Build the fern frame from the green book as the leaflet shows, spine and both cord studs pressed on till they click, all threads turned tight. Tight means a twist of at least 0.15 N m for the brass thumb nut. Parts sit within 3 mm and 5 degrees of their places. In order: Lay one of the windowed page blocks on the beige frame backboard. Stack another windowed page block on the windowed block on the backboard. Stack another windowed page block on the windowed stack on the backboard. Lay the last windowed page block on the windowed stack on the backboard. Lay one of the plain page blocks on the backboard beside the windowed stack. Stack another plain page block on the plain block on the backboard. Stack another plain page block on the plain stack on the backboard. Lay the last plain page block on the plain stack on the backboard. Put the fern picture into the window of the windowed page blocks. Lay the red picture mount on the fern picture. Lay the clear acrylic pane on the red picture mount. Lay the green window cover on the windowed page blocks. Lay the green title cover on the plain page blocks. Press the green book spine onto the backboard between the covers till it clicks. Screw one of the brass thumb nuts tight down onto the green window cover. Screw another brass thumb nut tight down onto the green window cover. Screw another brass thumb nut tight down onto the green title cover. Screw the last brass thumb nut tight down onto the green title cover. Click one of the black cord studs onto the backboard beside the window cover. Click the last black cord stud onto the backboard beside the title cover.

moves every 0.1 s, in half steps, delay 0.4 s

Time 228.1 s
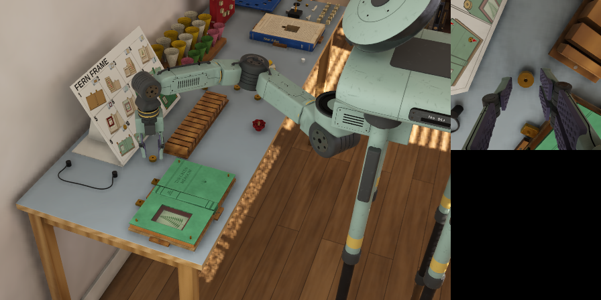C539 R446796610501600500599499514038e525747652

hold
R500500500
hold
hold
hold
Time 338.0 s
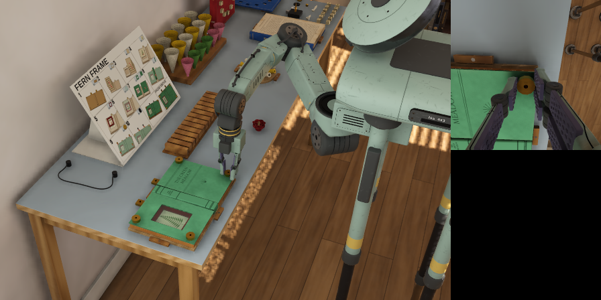C539 R507790584500600500584500446022e553724662

R498500499500620500500e501500503
R498500499499614502500e500500500
R498500499499588502500
R498500499500560500500
R498500499500544500500e502496501
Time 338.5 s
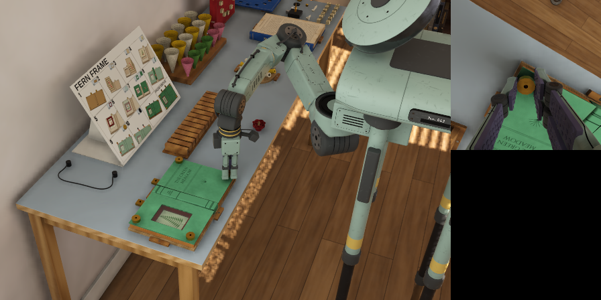C539 R507790584500600500491500400022e552724662

R498500499499540502500e496518505
R498500499499540502500
R498500499500544500500
R498500499500572500500e501494498
R498500499499602502500e502502501
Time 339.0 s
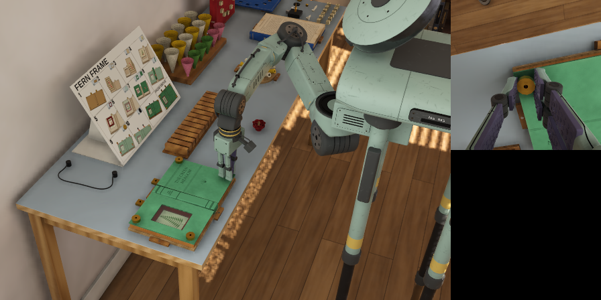C539 R507790584500600500438500422022e552724662

R498500499499618502500
R498500499500612500500
R498500499500572500500
R498500499499528502500
hold
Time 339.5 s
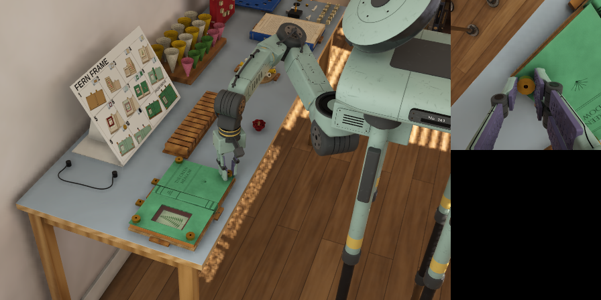C539 R507790584500600500402500483022e552722661

R500500500500500500500
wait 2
R500500500500450500510
R500500500500400500508e487544514
R500502500500376500500
R502502501500376500500e484552510
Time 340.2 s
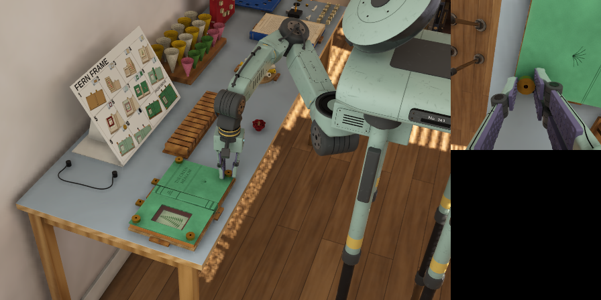C539 R506790584500600500401500515022e554718660

R502500501500376500500
R502500501500374500500
R500500500502372501500e482550505
R499500502502374501500
R499500502500376500500e488540501
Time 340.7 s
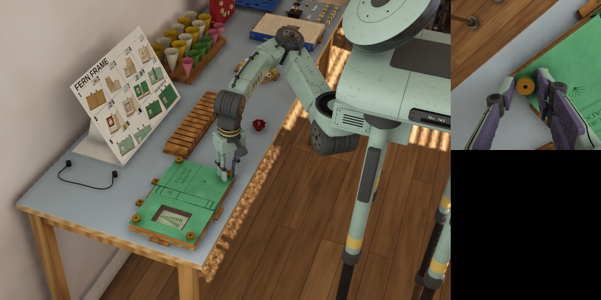C539 R507790584500600500426500432031e550731663

R499500502500376500500e490528497
R500500500502376501500e496502498
R500500500502374501500e497506501
R500500500500374500500e503490499
R498500499500376500500e498502499
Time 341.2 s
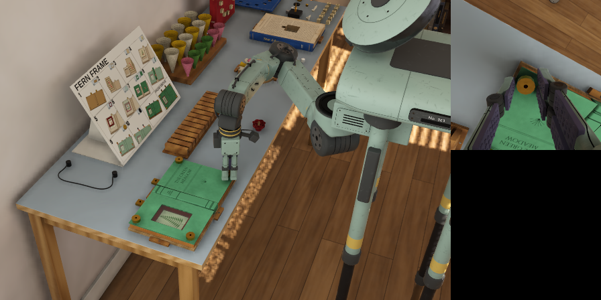C539 R507790584500600499530499405030e547743664

R499500502500376500500e497502496
R500500500500376500500e500502500
R500500500500376500500e496506498
R498500499500372500500e497494496
R498500499500374500500e496502498
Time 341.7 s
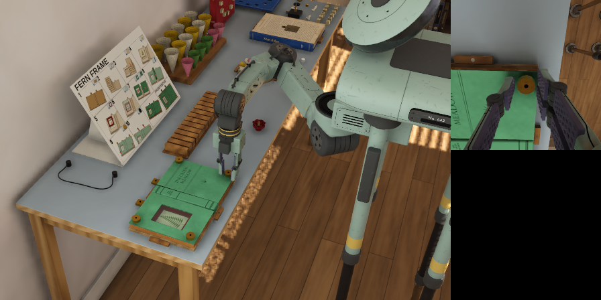C539 R506790584500600500599500486030e546744664

R500500500502374501500e502490501
R501500498500374500500e499502502
R500500500500376500500e498504499
R499502497500376500500e501500503
R500500500500392500489
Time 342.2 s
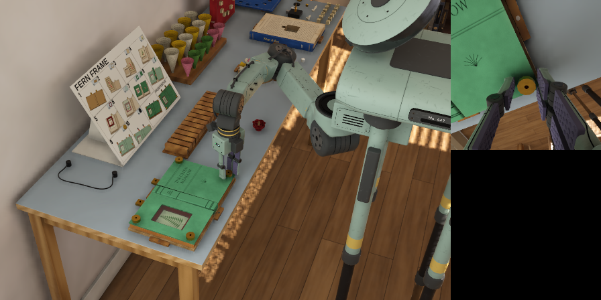C539 R506790584500600500565500576031e546743664

R500500500500476500500e502496501
R500500500500564500500e510474503
R501500503500616500500e518452500
R499500502500626500500
R499500502500628500500e517452497
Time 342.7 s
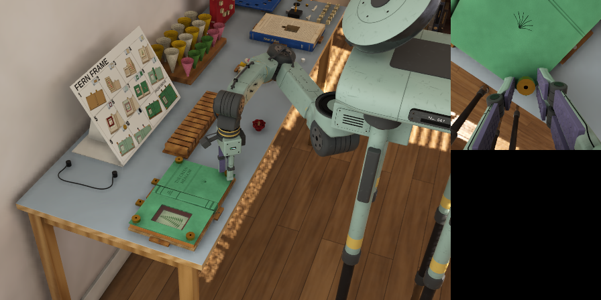C539 R506790584500600500463500593030e546744664

R499500502500626500496e519444493
R499500502500626500500
R502500501500626500500e520448492
R502500501500624500500e514464494
R502500501500622500500e505482494
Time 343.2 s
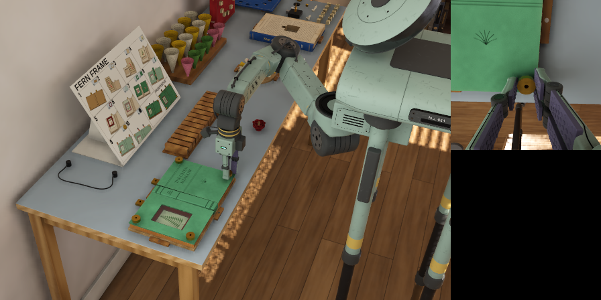C539 R506791584500600500555500583022e550731663

R502500501500626500500e498504499
R503500499500626500500
R503500499500624500500e498500499
R501500498500626500500e499494497
R501500498500626500500e496504500
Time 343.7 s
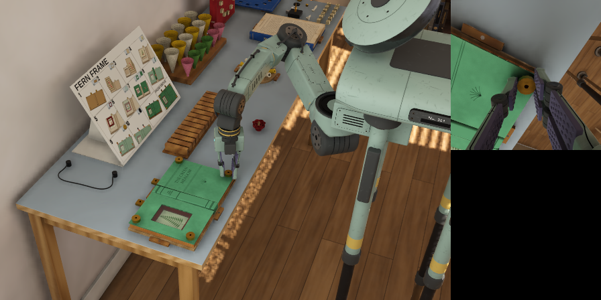C539 R506791584500600500599500486022e553724662

R501500498500624500500e499496497
R501500498498624499500e497508501
R499500497498626499500e501496498
R499500497500624500500e497502501
R499500497500628500500e496500498
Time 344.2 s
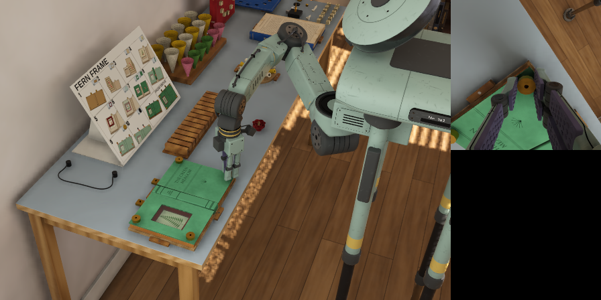C539 R507791584500600500530500405022e553723662

R499500497500624500500e496506503
R497500496499624502500
R496500498499626502500e502490496
R496500498499616502500e504492497
R496500498499574502500
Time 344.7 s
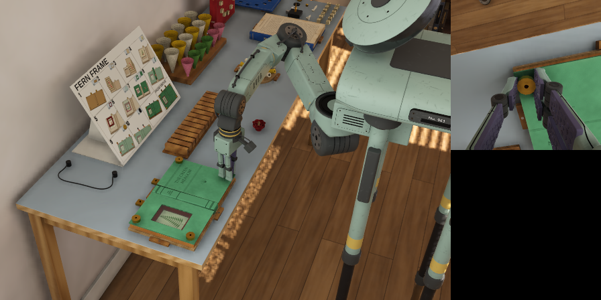C539 R507791584500600500427500432022e552724662

R498500499499530502500
hold
hold
R498498499500450500510
R498498499500400500508
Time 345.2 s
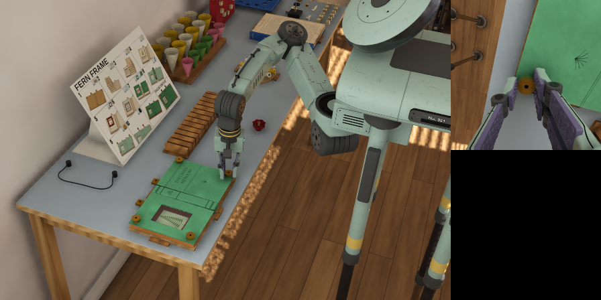C539 R507791584500600500401500512022e553721661

R498500499500374500500e482556514
R500502500500376500500
R502500501500376500500
R502500501500374500500e485548504
R501500503500376500500
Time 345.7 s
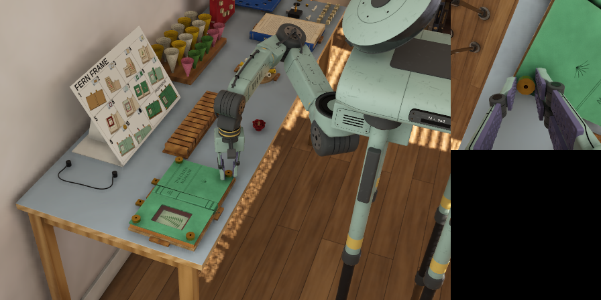C539 R506790584500600500402500480029e551726662

R499500502500378500500
R499500502500376500500e487536498
R500500500502376501500e496500498
R500500500502376501500e496500498
R500500500500374500500e503488499
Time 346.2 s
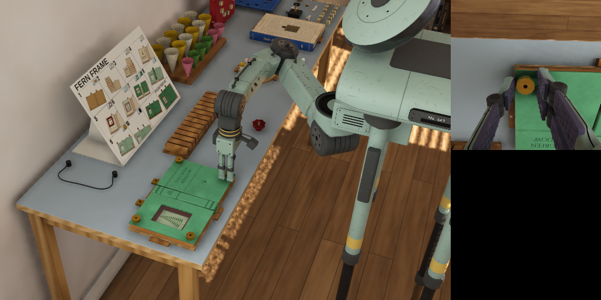C539 R507790584500600500475500403030e548739664

R497502501500376500500e502498501
R499500502500376500500e498506499
R500500500500372500500e500502500
R498500499500376500500e497508501
R500500500500376500500e501492498
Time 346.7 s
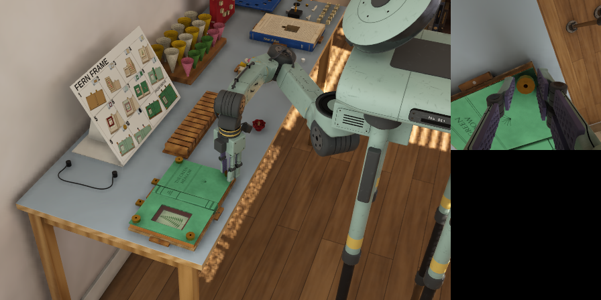C539 R506791584500600500583500444030e547742664

R498500499500376500500e498500499
R500500500500376500500e504492502
R499500497500376500500e499502502
R500500500500374500500e497510501
R501500498500376500500e498500499
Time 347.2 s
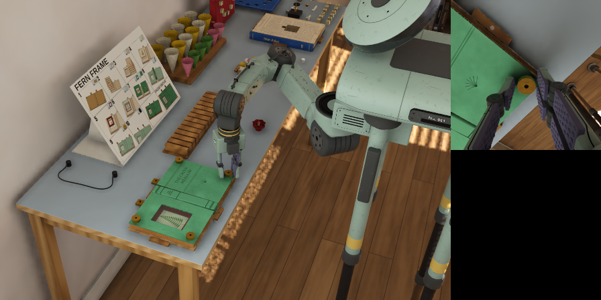C539 R506791584500600500591500541030e546743664

R500500500500376500500e496506498
R501500498500390500489e494516499
R498500499500474500500
R499500502500564500500e507476499
R501500503500616500500
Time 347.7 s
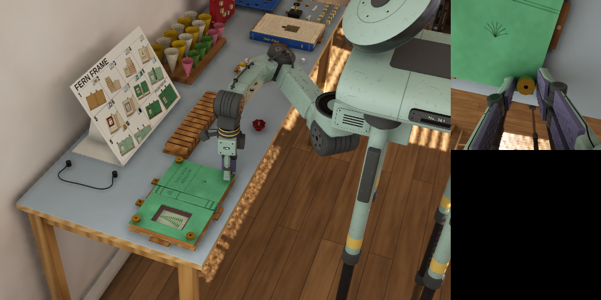C539 R506791584500600500492500600030e546744664

R502500501500624500500e517456502
R502500501500624500500e517448497
R500500500500626500496
R500500500500626500500e515448492
R500500500500618500500
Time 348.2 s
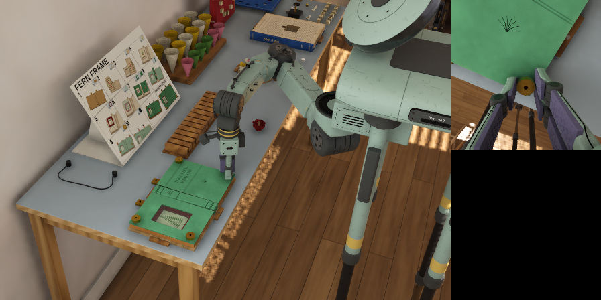C539 R506791584500600500514500599023e547739664

R500500500500592500500e513456491
R500500500500560500500
R500500500500546500500
R498500499500542500500
R498500499500542500500
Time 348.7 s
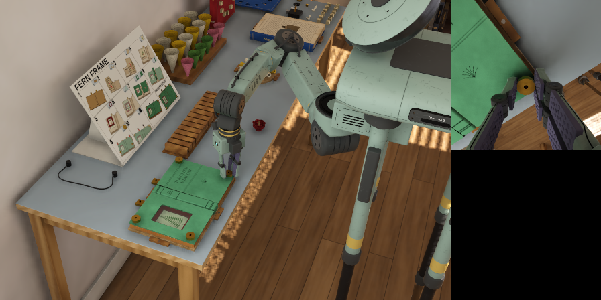C539 R506791585500600500594500534022e552727663

R498500499500546500500e497504501
R500500500500574500500e499506502
R501500498500604500500e497504501
R499500497500620500500e502494501
R499500497500622500500e496504500
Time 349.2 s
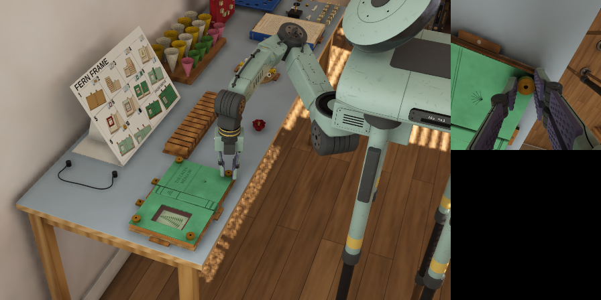C539 R507791585500600500600500496022e553723662

R498500499500626500500e501496498
R498500499500626500500e500506504
R498500499499626502500e499500497
R498500499499624502500e497508501
R498500499500626500500e501496498
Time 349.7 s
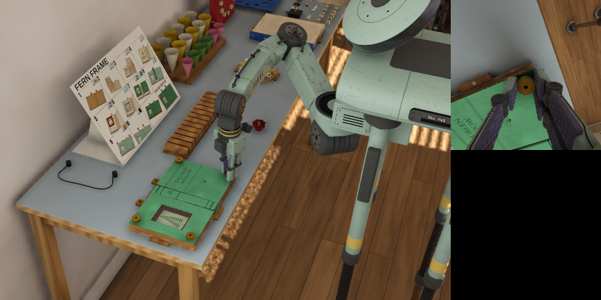C539 R507791584500600500560500420022e552723662

R498500499500626500500e498502499
R498500499500628500500e497504501
R498500499500626500500e497504501
R498500499500626500500
R497500501500616500500
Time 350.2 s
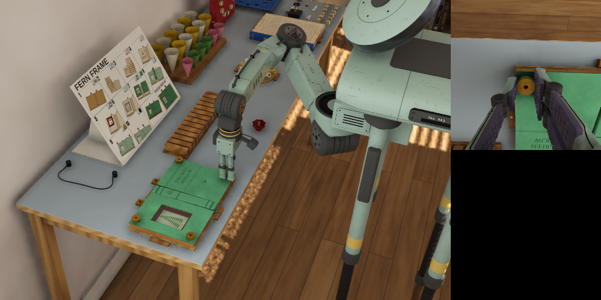C539 R507791584501600500444500417022e552724662

R497500501502578501500
hold
hold
hold
R500500500500450500510
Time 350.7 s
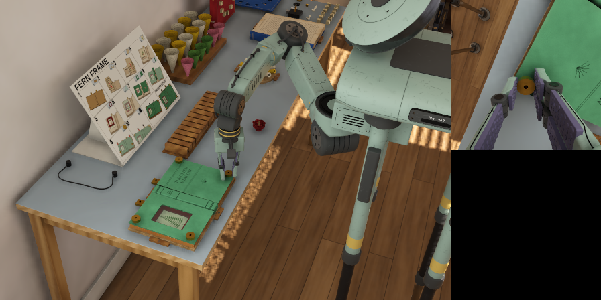C539 R506791584500600500400500509022e553719660

R500500500500400500508
R500500500500374500500e484554515
R502500501500376500500
R502500501500376500500
R502500501500376500500e486550506
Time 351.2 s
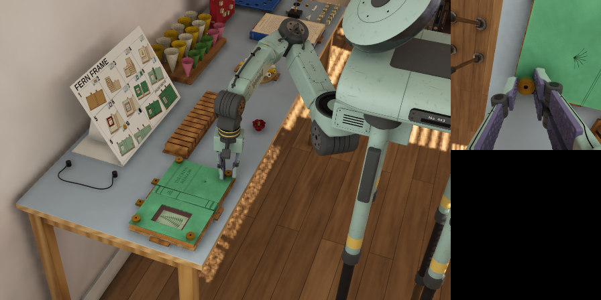C539 R506791584500600500400500503023e553720661

R499500502500374500500
R499500502502376501500e484544501
R500500500502374501500
R500500500500374500500e489530499
R500500500500376500500e500502500
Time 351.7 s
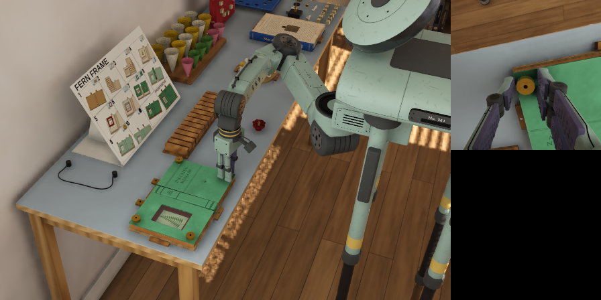C539 R507791584500600500454500411030e549735664

R499500502500376500500
R499500502500376500500e502500501
R498502499500374500500e502494501
R500500500502376501500e502490501
R500500500502374501500e498498499
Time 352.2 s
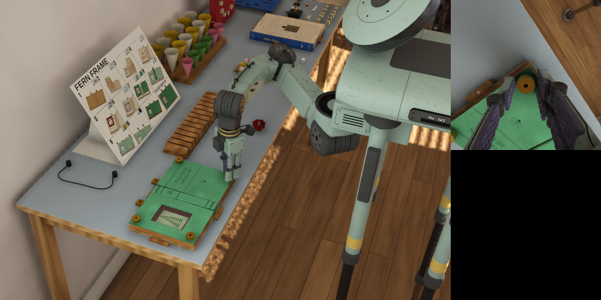C539 R506791584500600500568500427030e546744664

R500500500500376500500e496506498
R498500499500376500500e502494501
R498500499500376500500e498500499
R500500500500374500500e499496497
R501500498500374500500e498502499
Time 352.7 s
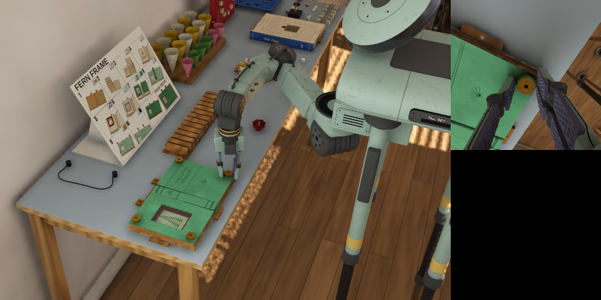C539 R506791584500600500598500520030e547743664

R500500500500374500500e498504499
R501500498500374500500e500498500
R498500499500392500489e498500499
R500500500500476500500
R500500500500566500500e507474499
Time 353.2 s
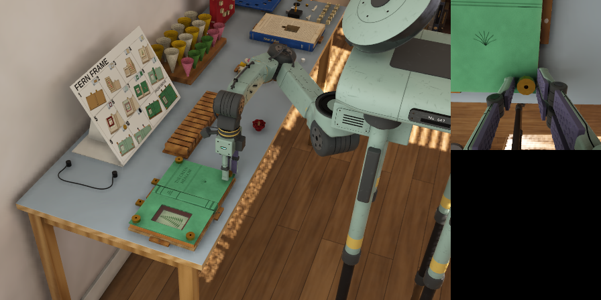C539 R506791584500600500514500599030e546743664

R500500500500614500500
R500500500500624500500e516452499
R501500503500624500500
R501500503500626500500e521448497
R502500501500628500500
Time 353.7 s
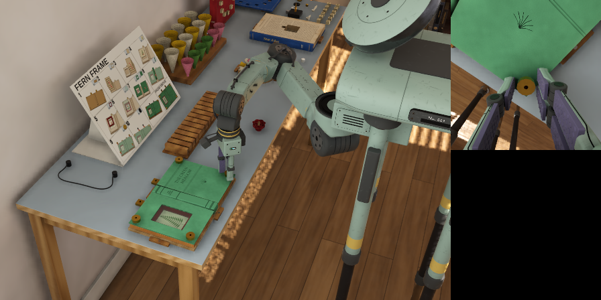C539 R506791584500600500481500598030e546741664

R500500500500622500496e517444488
R500500500500624500500e512462493
R500500500500624500500e506484496
R500500500500626500500e499506502
R500500500500624500500e500500500
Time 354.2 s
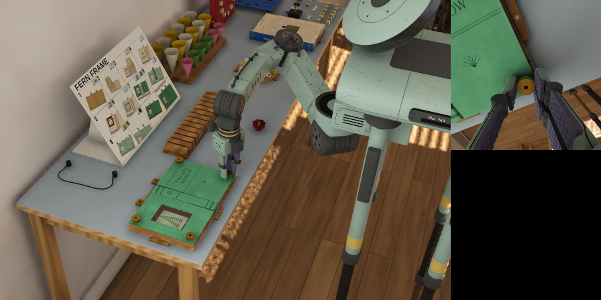C539 R506791584500600500580500559022e551729663

R498500499500626500500e497504501
R498500499500624500500e501496498
R498500499500626500500e497508501
R498500499500624500500
R498500499500626500500e496504500
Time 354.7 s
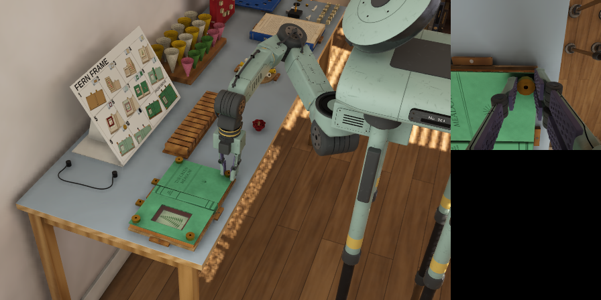C539 R507791584500600500588500453022e553724662

R498500499502624501500e498496499
R498500499502626501500e494504499
R498500499500622500500e501496498
R497500501500592500500e497506501
R497500501500564500500e496516505
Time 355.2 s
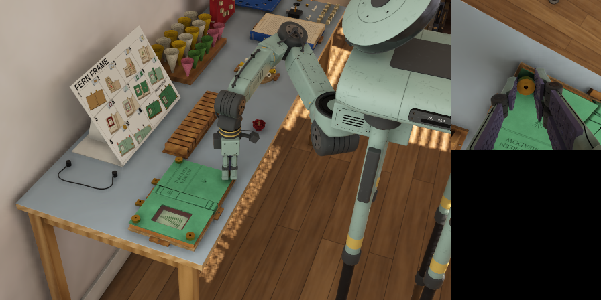C539 R507791584500600500486500401022e552723662

R497500501500546500500
R497500501502542501500
R497500501502540501500
R499500502500546500500
R499500502500574500500e503494499
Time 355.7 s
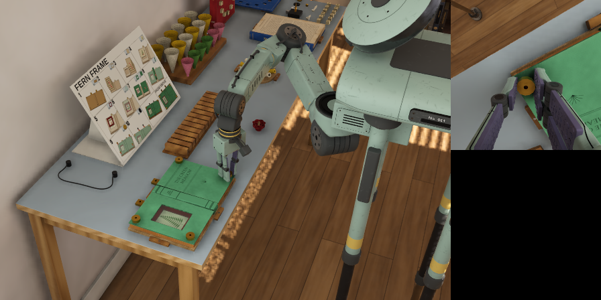C539 R507791584500600500420500440022e552725662

R499500502500596500500e503494499
R499500502502570501500
R500500500502530501500
hold
R500500500500500500500
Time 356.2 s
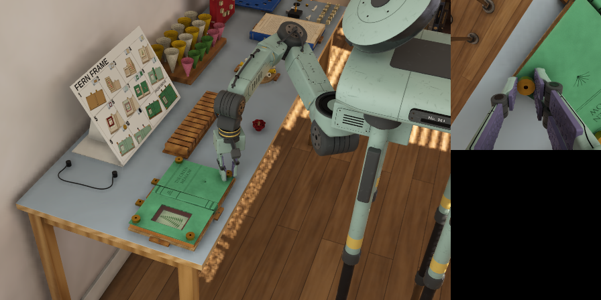C539 R506791584500600500401500483022e552722661

R500500500500492500510
R500500500500454500508
R500500500500410500500
R502500501500388500500
R502500501500382500500
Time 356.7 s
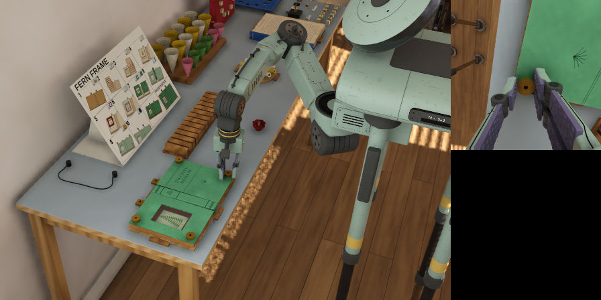C539 R506791584500600500401500514022e553721661

R502500501500380500500e488548507
R499500502500382500500
R500500500500384500500
R500500500500384500500e487538500
R499500502502382501500
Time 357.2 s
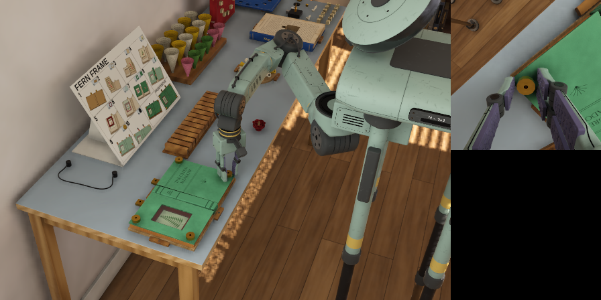C539 R507791584500600500424500435030e549734664

R499500502502384501500e491524500
R500500500500382500500e498502499
R500500500500382500500e500500500
R499500502500382500500e504490500
R499500502500382500500e502500501
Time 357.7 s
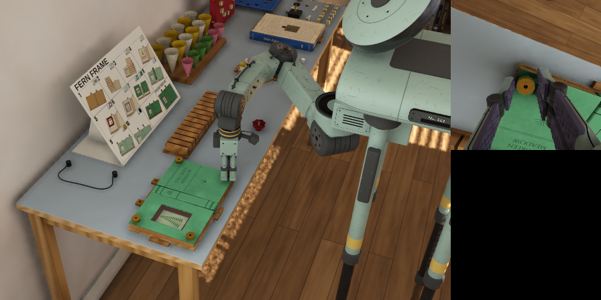C539 R507791584500600500518500402030e546744664

R500500500500382500500e502496501
R498500499500382500500e498498499
R498500499502382501500e494508499
R498500499500384500500e500494500
R500500500500382500500e500500500
